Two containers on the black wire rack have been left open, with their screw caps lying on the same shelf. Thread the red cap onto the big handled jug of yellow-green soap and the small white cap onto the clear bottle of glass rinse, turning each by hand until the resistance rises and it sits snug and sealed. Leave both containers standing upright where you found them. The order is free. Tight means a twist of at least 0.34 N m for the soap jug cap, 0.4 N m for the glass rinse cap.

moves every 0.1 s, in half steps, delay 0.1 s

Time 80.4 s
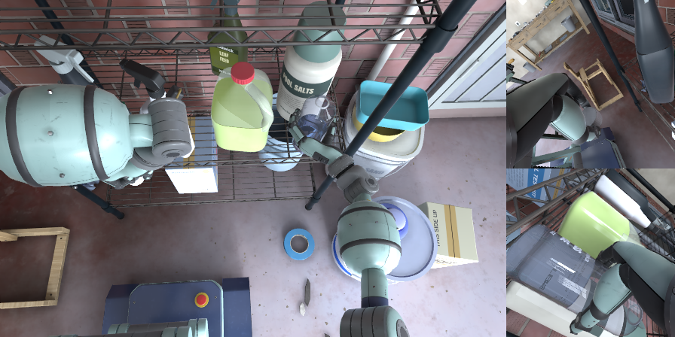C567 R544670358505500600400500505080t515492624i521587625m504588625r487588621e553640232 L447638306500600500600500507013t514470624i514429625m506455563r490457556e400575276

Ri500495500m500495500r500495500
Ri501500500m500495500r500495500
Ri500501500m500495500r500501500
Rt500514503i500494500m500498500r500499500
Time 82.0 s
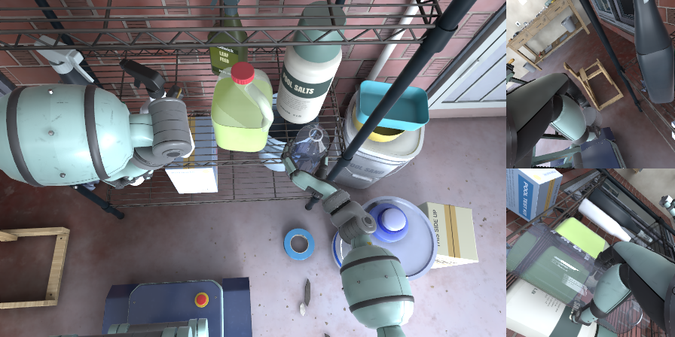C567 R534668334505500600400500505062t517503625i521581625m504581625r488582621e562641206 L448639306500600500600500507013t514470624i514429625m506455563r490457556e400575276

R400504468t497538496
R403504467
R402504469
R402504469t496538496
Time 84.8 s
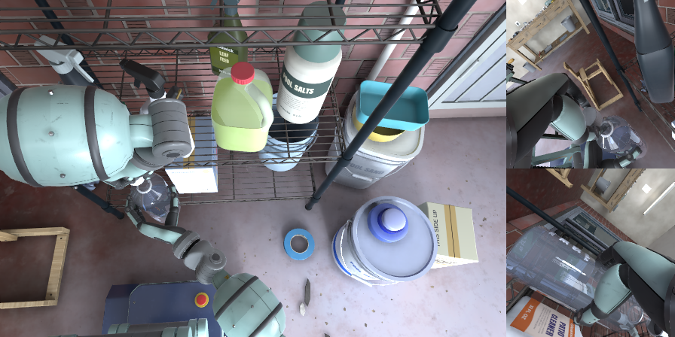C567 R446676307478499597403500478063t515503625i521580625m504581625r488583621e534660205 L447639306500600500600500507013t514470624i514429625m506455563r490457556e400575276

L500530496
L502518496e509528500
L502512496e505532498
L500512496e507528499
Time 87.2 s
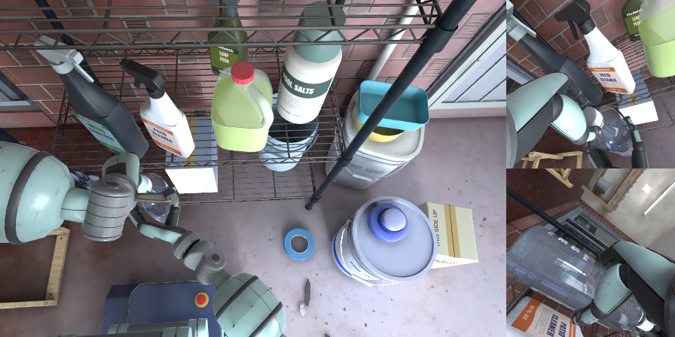C567 R446676307478500598402500478063t516503625i522580625m505581625r488582622e534660205 L447650305500600501529501404013t515471624i514429625m506455563r490457556e378576276

L494504493497584501500
L494504493498584499500e428492481
L494506493498584499500
L494506493499582502500
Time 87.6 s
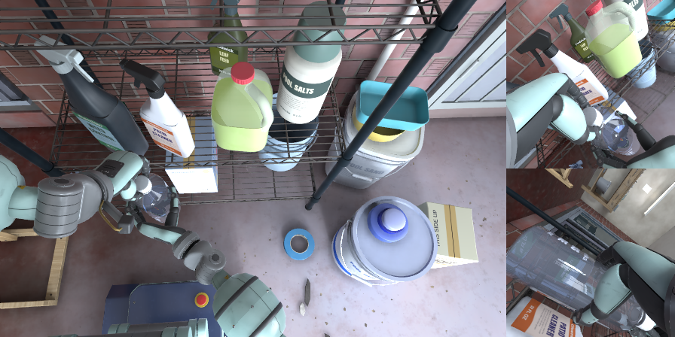C567 R445676307478500598402500478062t516503625i522580625m505581625r488582622e534660205 L447650305500600501471501404013t515471624i514429625m506455563r490457556e363574273

L494506493502580505500e471482487
L496504494507578510500
L496504494517574516500
L498506490526570520500
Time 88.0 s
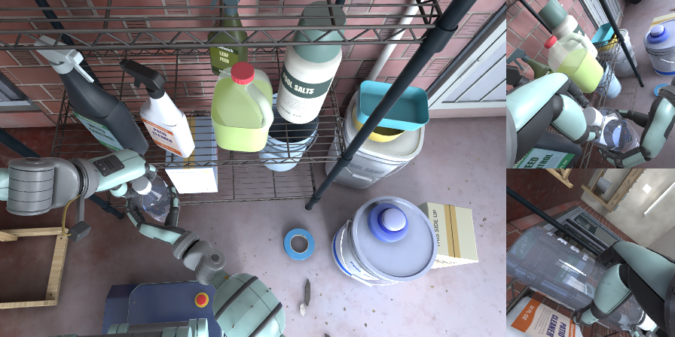C567 R445676307478500598402500478062t516503625i522580625m505581625r488582622e534660205 L446650305496600506424501435013t515470624i514429625m506455563r490457556e356568270

L497508488537564521500
L495508487544560520500
L493510486547556517500
L493510486550554511500
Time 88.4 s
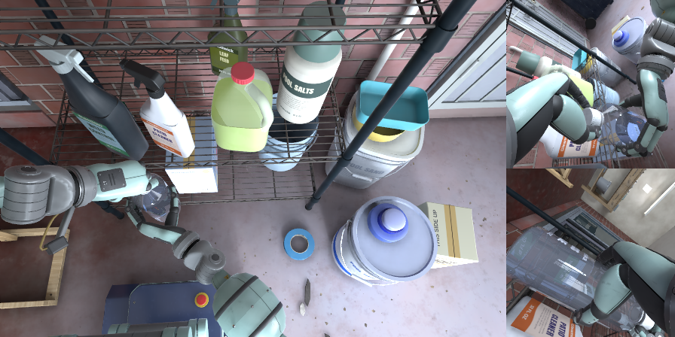C567 R445676307478500598402500478062t515503625i522580625m505581625r488583622e534660205 L446650305492593537403501475013t515470624i514429625m506455563r490457556e355565269

L492512488552552506500
L491512490555554500500
L491512491553554495500
Rm500488498r499491499 L492510494551556490500
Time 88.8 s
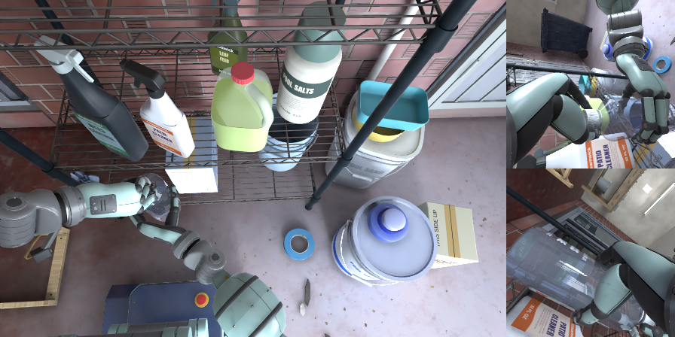C567 R446676307478500598402500478063t515503625i522580625m505581625r488582622e534660205 L446650304510572569401501514013t515470624i514429625m506455563r490457556e347575266

L493510497547558484500
L490510498543560482500
L489510500533556484500
L491508500524546486500
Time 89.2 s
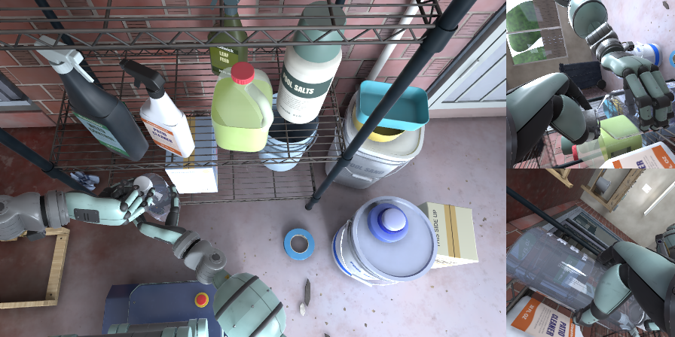C567 R446676307478500597403500478063t516503625i521580625m505581625r487582622e534660205 L445651305547545576415501552013t513470624i514429625m506455563r490457556e334593257

L494504499512528492500
hold
hold
hold
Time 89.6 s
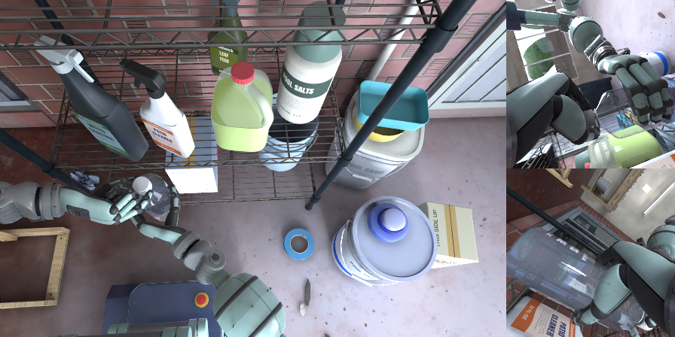C567 R445676307478500598402500478063t515503625i521580625m505581625r487582622e534660205 L445651305561537570425500566013t513470624i514428625m506455563r490457556e331601252

L500500500500516500500t503474490i504526492m500500501
L497500503500532500500t506460480i507540482r500501501
L496500505500538500500t508453473i509547475
L496500505500538500500
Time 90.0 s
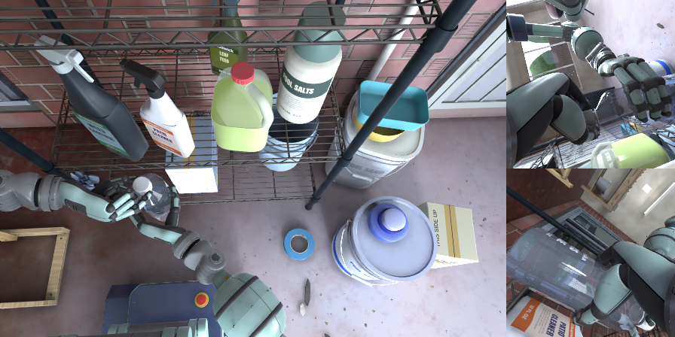C567 R446676307478500598402500478063t515503625i521580625m505581625r487582622e534660205 L445651305570537561435500576012t513469624i515429625m506455563r490457556e332601253

L498500504500540500500i508548474m500500499r500499499
L498500504502540501500t508456474
L498500504502540501500t508458475i508551473
L498500504500538500500
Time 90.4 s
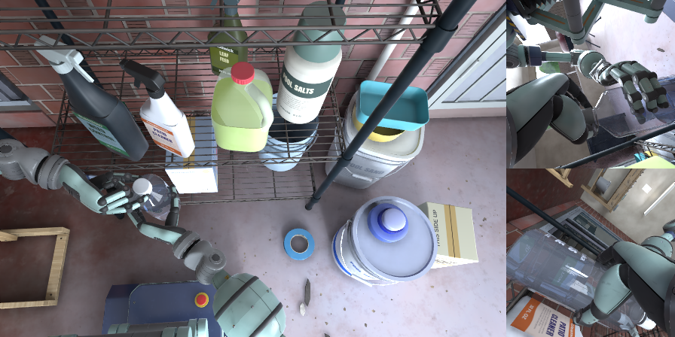C567 R446676307478500598402500478063t515503625i521580625m505581625r487582622e534660205 L445652306584537539458500591010t513465622i515425625m506455563r490457556e338601258

L501500503500538500500t508460477i509553473
L501498503500538500500
L500498500500526500500
hold
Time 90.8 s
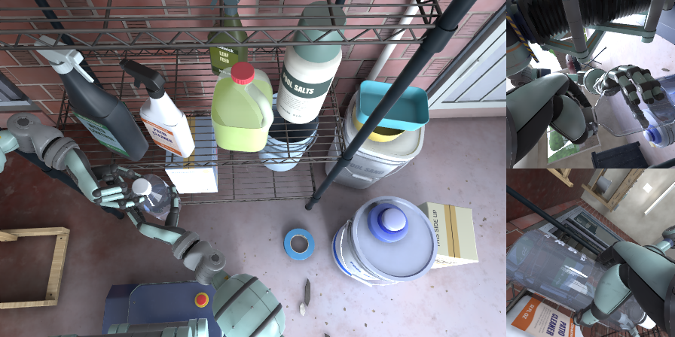C567 R446676307479500598402500479063t514502625i521579625m505580625r487582622e533660204 L445651307591537517482500598009t513464622i515423625m506455562r490456556e348601264

Lt508462478i510555472
hold
L501500494502506501500
L502500496500516500500
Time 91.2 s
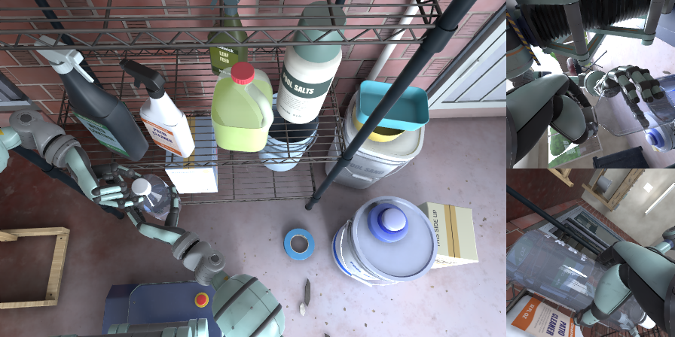C567 R446676307479500598402500479063t514502625i522579625m505580625r487582622e533660204 L445651307591537516483500599009t514464622i514423625m506455562r490456556e350601265

L501500498500526500500
L502500496500522500500
Lt507463479
hold
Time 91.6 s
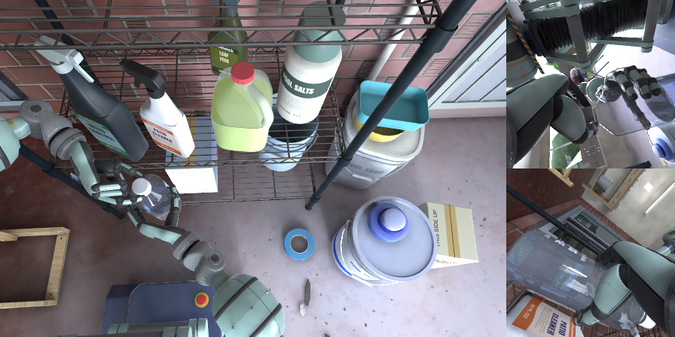C567 R446676307479500598402500479063t514502625i522579625m505580625r487582622e533660204 L445652307593537505495500600009t514463621i514423625m506455562r490456556e356601268

Rt500537496i499477495r501492499
Lt505471486i507545483
Lt502490497i502517498
Lt500501500i500499500
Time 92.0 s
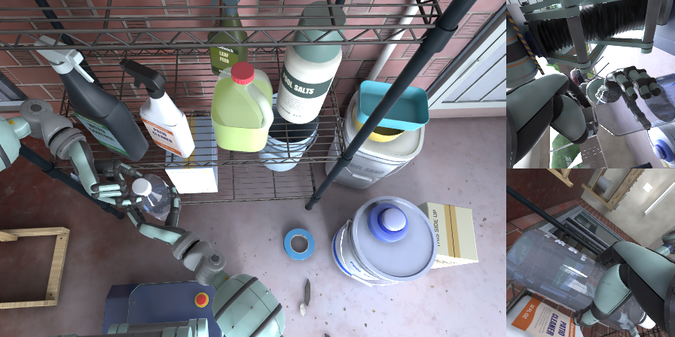C567 R446676307479500598402500479062t514503625i522579625m505580625r488582622e533660204 L445652307593537505495499600010t514464622i515423625m506455562r490456556e356601268

hold
Lt500499499i500498499
Lt501499500i500499500
Lt501501500i500497500
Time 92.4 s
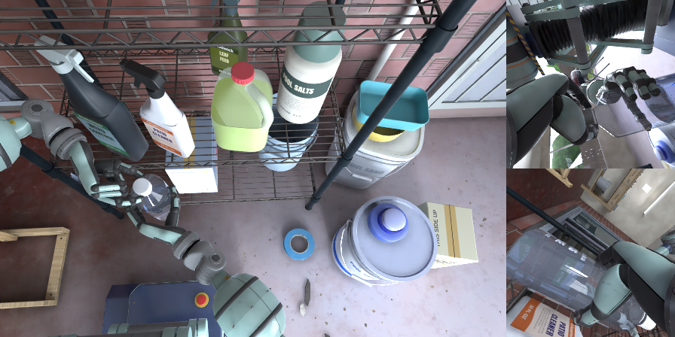C567 R446676307478500598402500478062t515502625i521580625m505580625r488582622e534660205 L445652307593537504496500600013t513467622i514421625m506455562r490456556e356601268

Lt502509501i500493501m500501503r500501503
Lt502519501i500491500m500501507r500503506
Lt503524501i501494500m500501509r500503506
Lt502517501i501498500r500502506
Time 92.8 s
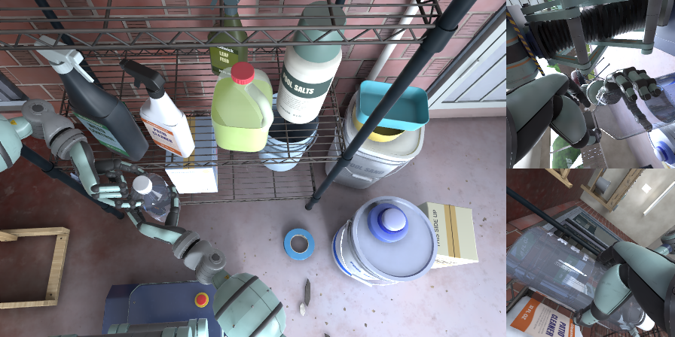C567 R446676307478500597403500478062t515502625i521580625m505580625r487582622e534660205 L445652306593537503496500600029t514479623i514413625m506457567r490459560e357601268

Lt500505501i500501500m500500505r500500505
Li500503500
Lt499497500i500503500r500500502
Lt500498500i500503500
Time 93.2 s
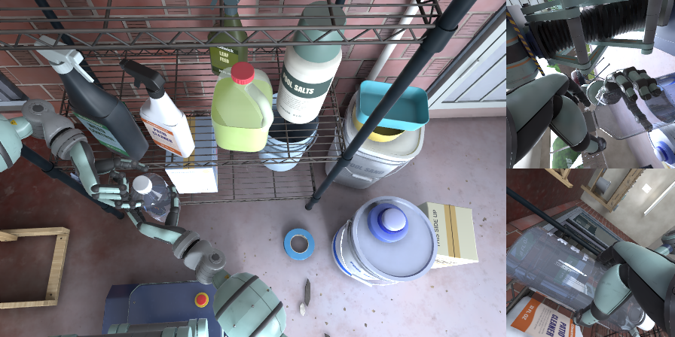C567 R446676307478500597403500478062t515502625i521580625m505580625r487582622e534660205 L445652306593537503496500600038t515489624i515414625m506457573r490459565e357601268

Rt500537496m500489498 Li500503500m500500501
Li500503500
hold
hold
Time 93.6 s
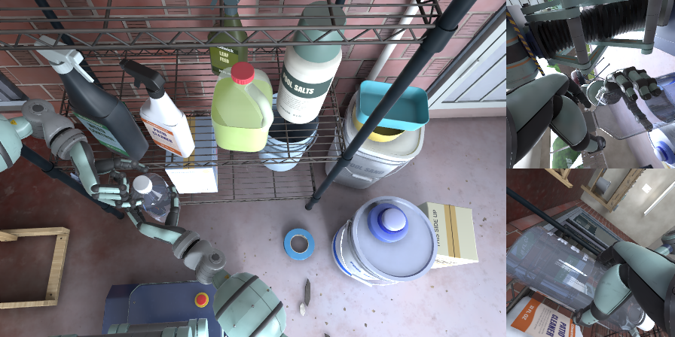C567 R446676307478500597403500478062t516503625i521580625m505580625r487582622e534660205 L445652306593537504496500600035t515488624i515418625m506457574r490460566e357601268

L499496493
L500496491
L501498487
L499496487
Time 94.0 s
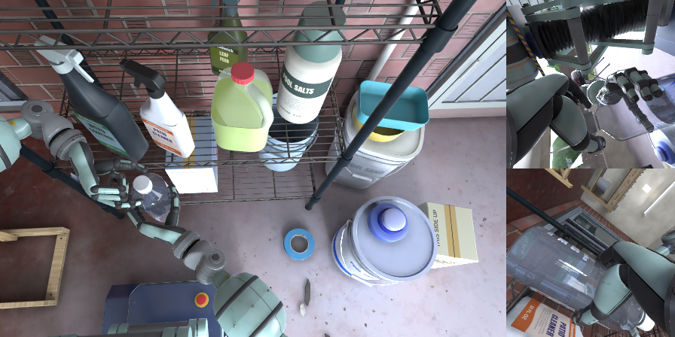C567 R446676307478500597403500478062t516503625i521580625m505580625r487582622e534660205 L445652306593537504496500600035t515488624i515418625m506457574r490460566e356601268

L492490488
R504498500 L484480491
R524502506 L478472490
R546502514500502500500 L475468487500498500500
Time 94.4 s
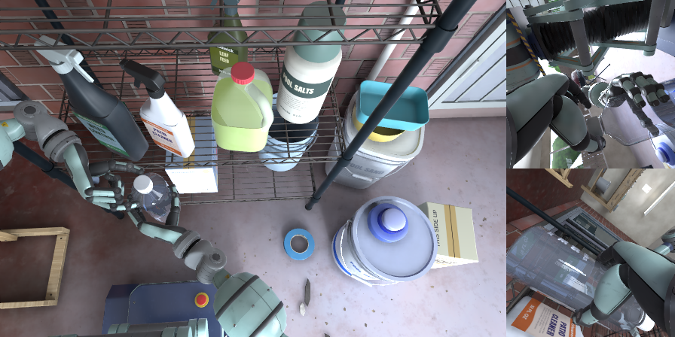C567 R446676308478500597403500478062t516503625i521580625m505580625r487582622e534660205 L443649304593537504496500600035t515488624i515418625m506457574r490460566e353600267

R571494518498506499500 L477466479500492500500
R583480520497510501500 L479468473500488500500
R592472519496512500500 L484472473500488500500
R593468517496512500500 L488478477500490500500
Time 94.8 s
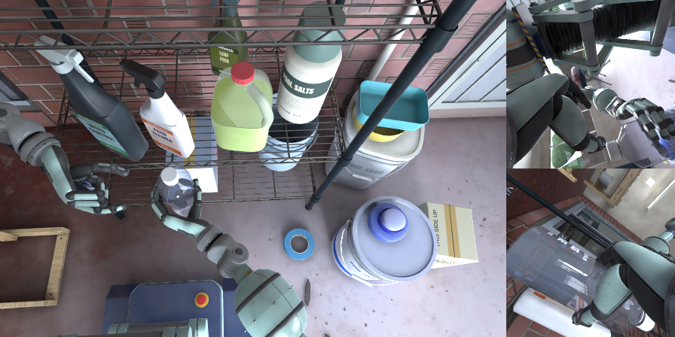C567 R461675312482502598402499482062t516503625i521580625m505580625r487582622e541657204 L438643300592538509490500599035t515488624i515418625m506457574r490460566e344596263

R595468518497512501500 L494486484500494500500
R593468517497512501500
R593472517497510501500
R597474519497510501500
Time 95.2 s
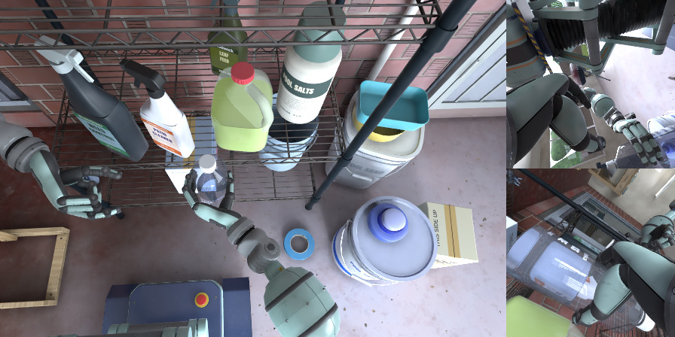C567 R481669316491504599400498491062t516503625i521580625m505580625r487582622e552650202 L437641299592538513486500599035t515488624i515418625m506457574r490460566e339595260

R596484521497510501500t498538496
R597490524497508501500
R597494524498506499500
R599494524498506499500
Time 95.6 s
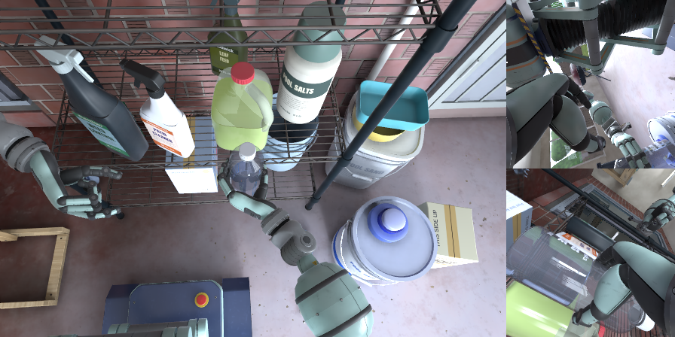C567 R502666321496506600400497496062t516503625i521580625m505580625r487582622e560644200 L437641298592537513486500599035t515488624i515418625m506457574r490460566e339595260

R597494524499506502500
R596494521499506502500
R596496521498506499500
R596494525498508499500
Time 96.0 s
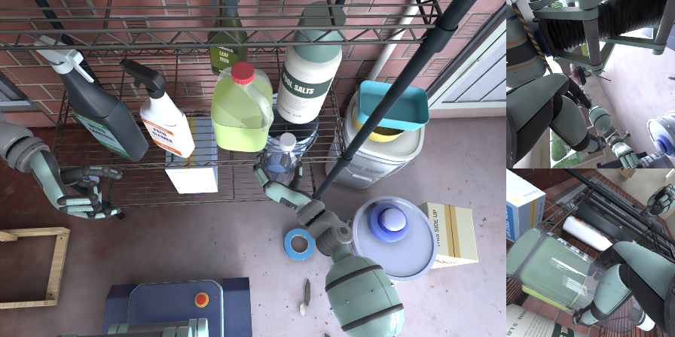C567 R522666327500507600400497500062t516503625i521580625m505580625r487582622e564640201 L437641298592537513486500599035t515488624i515418625m506457574r490460566e339595260

R591494532497508501500
R582496543
R555498564
R527500582500502500500
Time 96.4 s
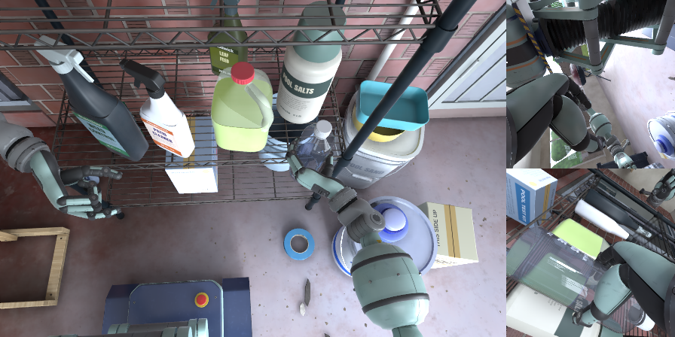C567 R541666335503509600400497504062t515503625i521580625m505580625r487582622e567636206 L437641298592538513486500599035t515488624i515418625m506457574r490460566e339595260

R510500586
R504502574
R501504551
R500506529
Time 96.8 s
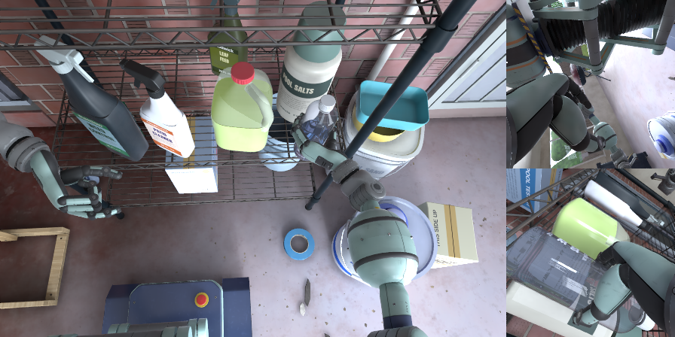C567 R544667353504508600400497504062t515503625i521580625m505580625r487582622e561636224 L437641299592538513486500599035t515488624i515418625m506457574r490460566e339595260

R500508511
R498508504
hold
R500498496
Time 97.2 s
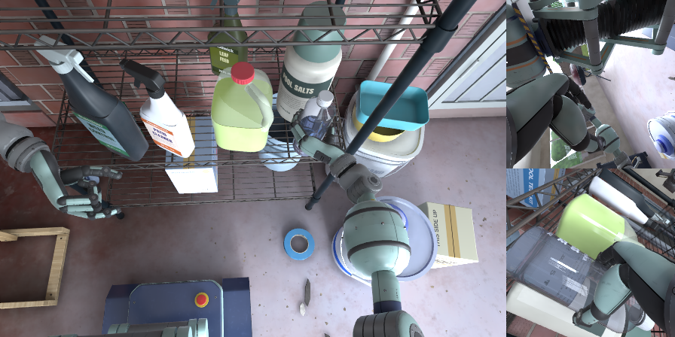C567 R544670356504509600400497505062t515503625i521580625m505580625r487582622e558637230 L437641299592538513486500599035t515488624i515418625m506457574r490460566e339595260

hold
hold
hold
hold
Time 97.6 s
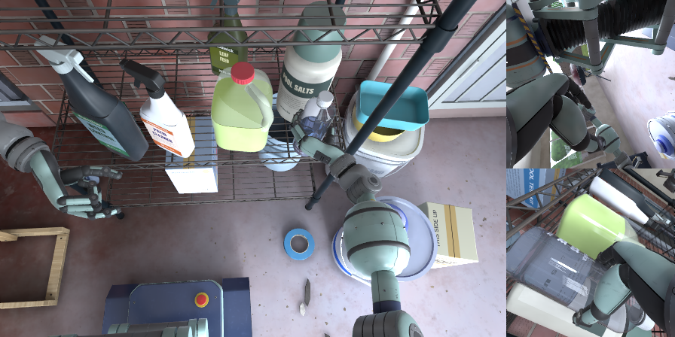C567 R544670356504509600400497505062t515503625i521580625m505580625r487582622e558637230 L437641298592538513486500599035t515488624i515418625m506457574r490460566e339595260

R499498497t499519500i499488499m500495500r501496500
R499500497t499500500i500499500m500499500r500499500
Rt500499500i500501500m500501500r500501500
R500498491
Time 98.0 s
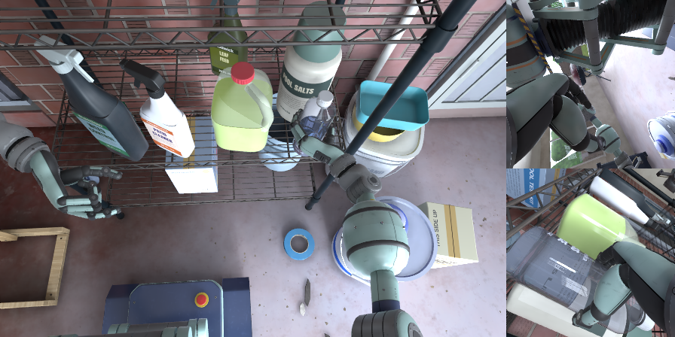C567 R544670356504508600400497505066t515500624i521581626m505581626r488583622e557637230 L437641298592537513486500599035t515488624i515418625m506457574r490460566e339595260

R499498478t500502501i500501500m500501500r500501500
R498494460t500502501r500501500
R500492441t499498501i500504500m500504500r500505500
R499490429t499495500i500511500m500512499r500512499
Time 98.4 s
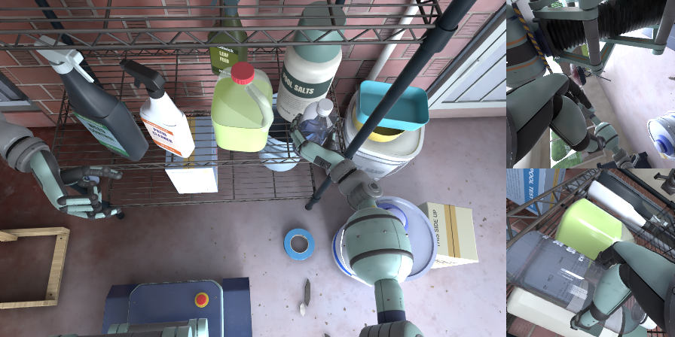C567 R543670351504509600400497505073t516497624i522584626m505584626r487585622e559637226 L437641299592537513486500599035t515488624i515418625m506457574r490460566e339595260

R499488423t498491498i499518499m499519498r500517499
R498486422t499491497i499517499m499518499
R497484424t500495499i500510499m499509500r500508500
R497484429i500501500
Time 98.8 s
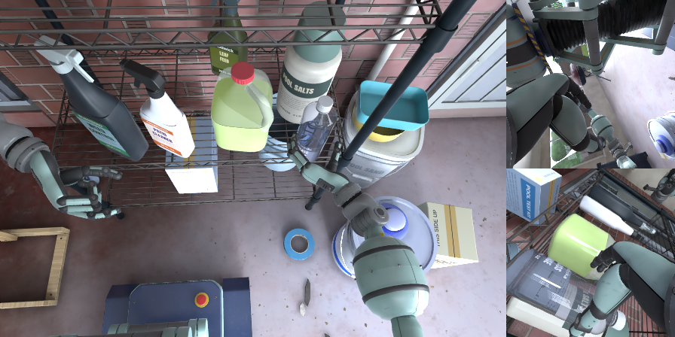C567 R543667336504509599400497505096t515487623i521604625m504604625r487602621e566636210 L437641298592537513486500599035t515488624i515418625m506457574r490460566e339595260

R497486437
R499488449t500501501m500499500
R500494470t500502501
Rt500503501
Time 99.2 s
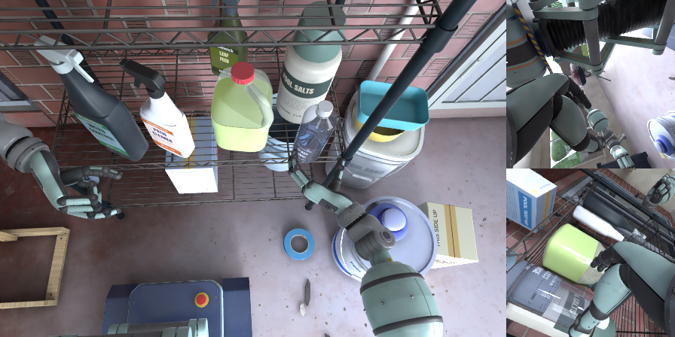C567 R542665324504509600400497505096t515487623i521603625m504604625r487604621e570634198 L437641298592537513486500599035t515488624i515418625m506457574r490460566e339595260

R499498497t500503501
Rt500502501
R500498500
R502504516
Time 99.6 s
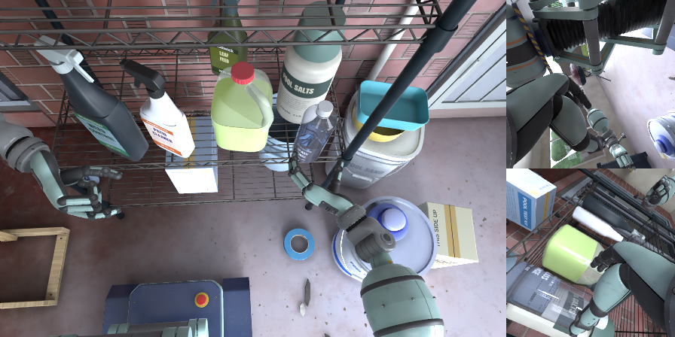C567 R542665324504509600400497505096t515490624i521603625m504603625r487604621e570633196 L437641298592537513486500599035t515488624i515418625m506457574r490460566e339595260

R503512537
R505518557
R505518568
R505512568
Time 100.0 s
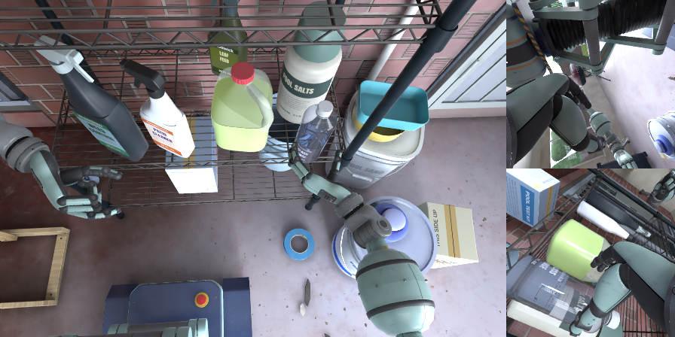C567 R543668333504509600400497505096t515491624i521603625m504603625r487604621e568636204 L437641298592538513486500599035t515488624i515418625m506457574r490460566e339595260

R504506561
R503502547
R501502533
R500500520
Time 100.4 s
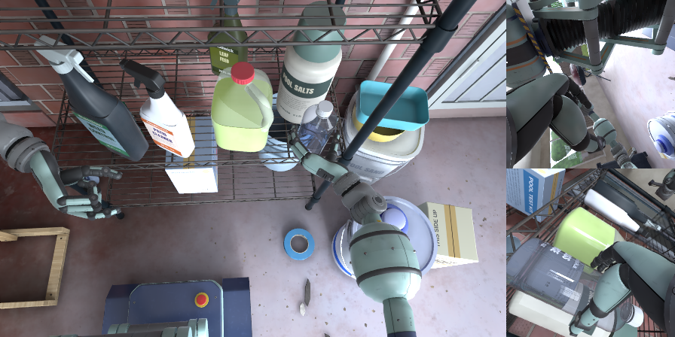C567 R544670346504508600400497505096t515491624i521603625m504603625r487604621e563637218 L437641298592537513486500599035t515488624i515418625m506457574r490460566e339595260

R500500511
R500498504
hold
hold
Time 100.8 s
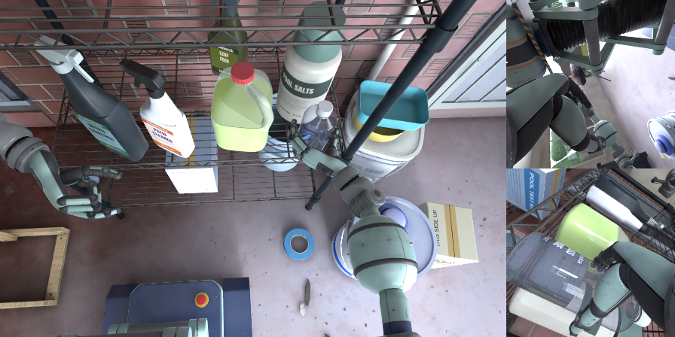C567 R544670349504509600400497505096t515491624i521603625m504603625r487604621e561637222 L437641298592537513486500599035t515488624i515418625m506457574r490460566e339595260

hold
R499498502t500505500i500495500m500496500r500496500
R499498506t500506500i500494500m500494500r500495500
R499498506t500506500i500494500r500495500
Rt500506500i500494500m500494500r500494500
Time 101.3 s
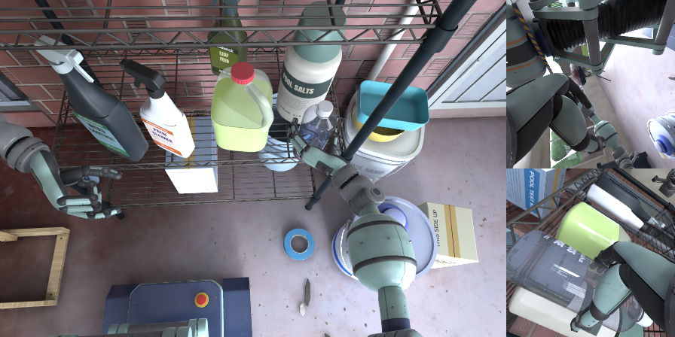C567 R544670350504509600400497505087t515496624i521597625m504599625r487600621e561637223 L437641298592537513486500599035t515488624i515418625m506457574r490460566e339595260

Rt500506500i500494500m500495500r500494500
Rt500506500i500494500m500495500r500494500
Rt500501500i500494500m500495500r500494500
Ri500494500m500495500r500494500
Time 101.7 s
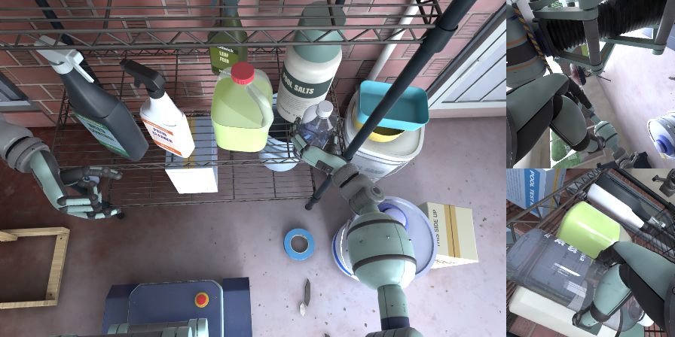C567 R544670350504509600400497505075t515501624i521590625m504593625r487593621e561637224 L437641298592537513486500599035t515488624i515418625m506457574r490460566e339595260

Ri500499500m500495500r500494500
Rm500495500r500499500
Rm500495500
R502496496t500508501i500496500m500499500r500499500
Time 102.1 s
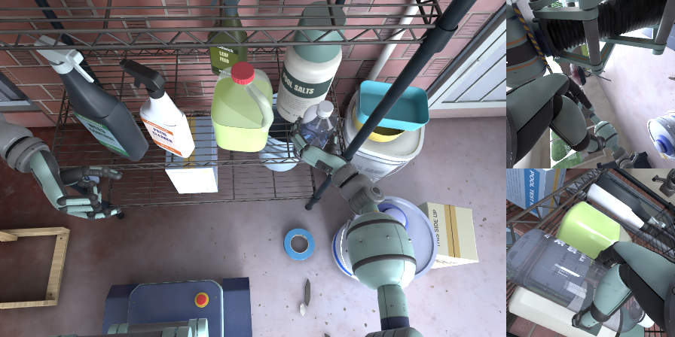C567 R544670350504509600400497505074t515500624i521589625m504588625r487589621e561637224 L437641298592537513486500599035t515488624i515418625m506457574r490460566e339595260

R500490500t500522500i500488500m500496500r500497500
R499484506t501535497i500481499m500491499r500495500
R499484517t501537496i499479499m500489499r500494500
R499488526t500536495i499477498m500487498r500493500
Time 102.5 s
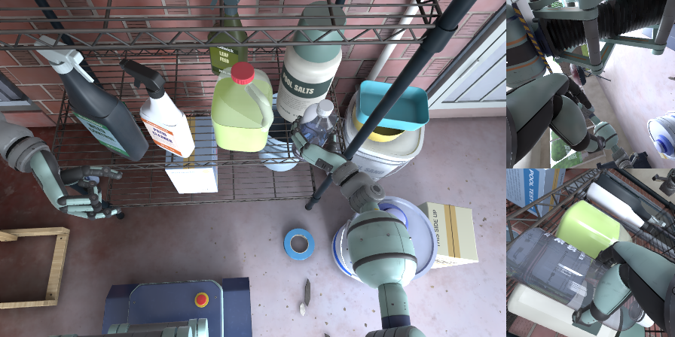C567 R544669351504509599400497505067t517505624i521587625m504587625r487589621e561637224 L437641299592538513486500599035t515488624i515418625m506457574r490460566e339595260

R495494526t499535495i499477498m500487498
R495498520r501493500
R497502512
R498504504
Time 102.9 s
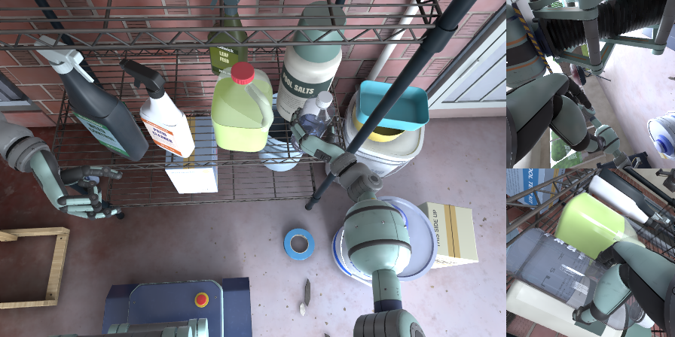C567 R544669357504509600400497505064t517506625i521585625m504585625r488586621e558636230 L437641299592538513486500599035t515488624i515418625m506457574r490460566e339595260

hold
hold
R500500496
hold
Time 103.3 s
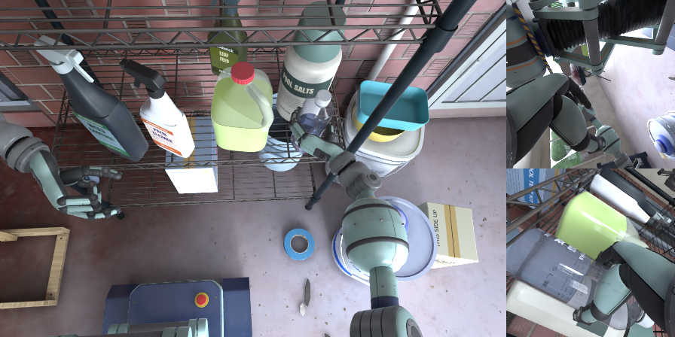C567 R544670358504508600400497505064t516506624i521585625m504585625r488586622e557637232 L437641298592537513486500599035t515488624i515418625m506457574r490460566e339595260

Rt499526497i500484499m501492499r500496500
Rt500509500i500495500m500497500r500498500
Rt501500500i500501500m500501500r500501500
Rt501500500
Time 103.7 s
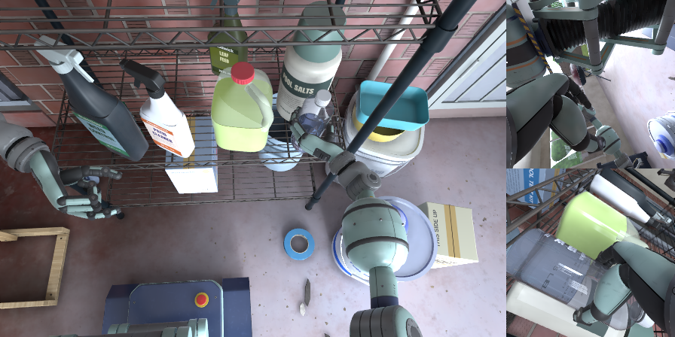C567 R544670358504509600400497505066t516505624i521586625m504586625r487587622e557637232 L437641298592537513486500599035t515488624i515418625m506457574r490460566e339595260

Rt501500500m500501500r500501500
Rt500501500i500499500
Rt500499500i500502500m500502500r500502500
Rt500496500i500506500m500507499r501507500
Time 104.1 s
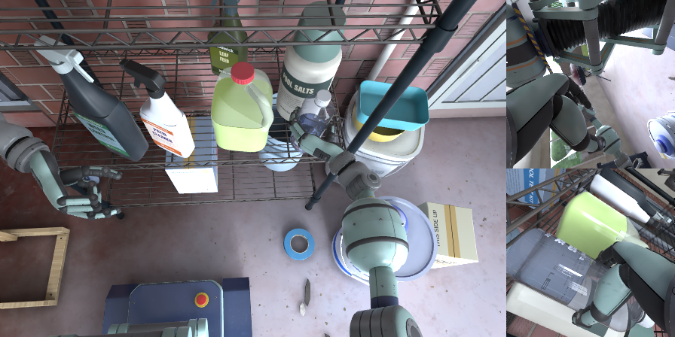C567 R543670358504509600400497505071t516502624i520588625m504588625r487589622e557637232 L437641298592537513486500599035t515488624i515418625m506457574r490460566e339595260

Rt499492500i500511500m500511499r501511500
Rt499490500i501514499m501515499r500512500
Rt499492500m501510500r500509500
Ri500504500m500504501r500504500
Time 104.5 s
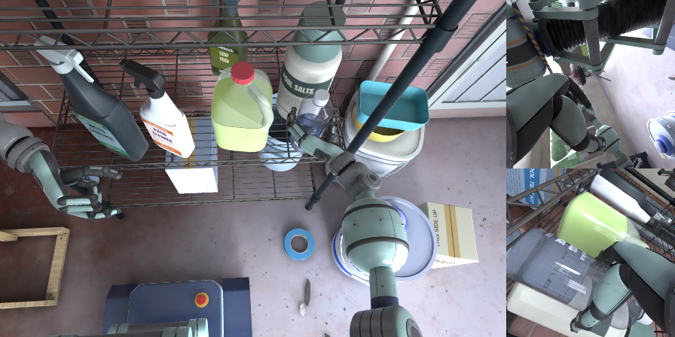C567 R544670358504509600400497505094t515493624i521602625m504602625r488601622e557637232 L437641298592537513486500599035t515488624i515418625m506457574r490460566e339595260

Ri500499501r500501500
hold
R501498494
R499496478
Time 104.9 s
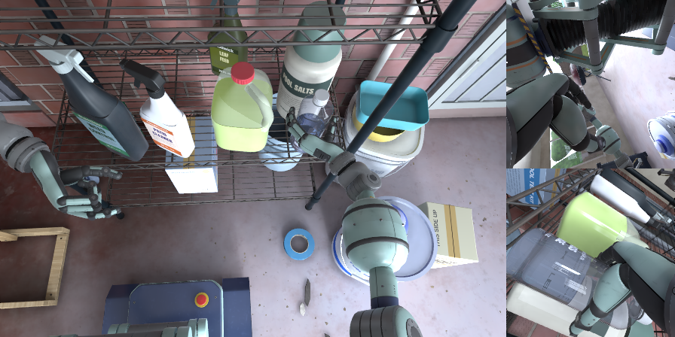C567 R544670358504509600400497505096t515490624i521603625m504603626r488604622e557637232 L437641298592537513486500599035t515488624i515418625m506457574r490460566e339595260

R499494458
R500492441
R500488432
R499486425
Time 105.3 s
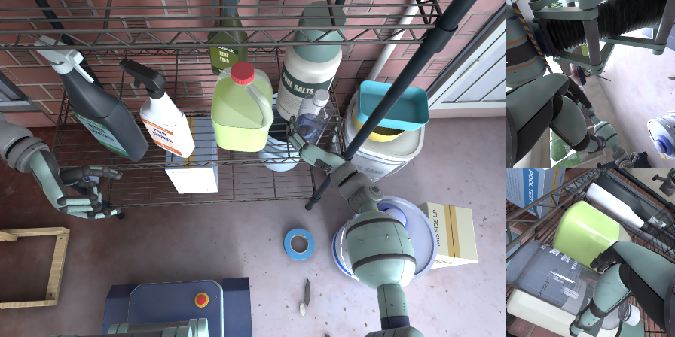C567 R543669349504509599400497505096t515490624i521602626m504603626r488604622e561637224 L437641298592537513486500599035t515488624i515418625m506457574r490460566e339595260

R498486422
R497486424
R497484429
R497486437
